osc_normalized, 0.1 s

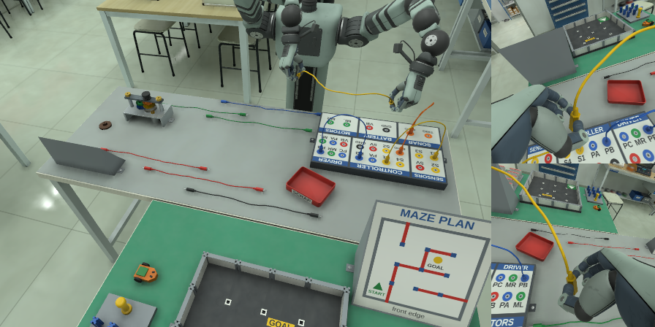R 482 42 286, 2 51 -86, 84 -48 -26, 2, tips 15 28 90, 15 48 91, 5 38 53, -9 35 47. L 580 339 288, -11 -50 -86, -94 -24 25, 3, tips 15 -28 90, 15 -48 91, 6 -38 53, -9 -36 46. Base. Camera 1481 181 925, -65 -23 -73, -28 96 -5

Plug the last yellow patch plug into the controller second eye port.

[0.000, -0.003, 0.000, 0.000, 0.000, 0.000, 1.00, 0.000, 0.000, 0.000, 0.000, 0.000, 0.000, 0.000, 0.000, 0.000, 0.000, 0.000, 0.000, 0.000, -0.003, 0.001, 0.000, 0.000, 0.000, 1.00, 0.000, 0.000, 0.000, 0.000, 0.000, 0.000, 0.000, 0.000, 0.000, 0.000, 0.000, 0.000, 0.000, 0.174, -0.002]
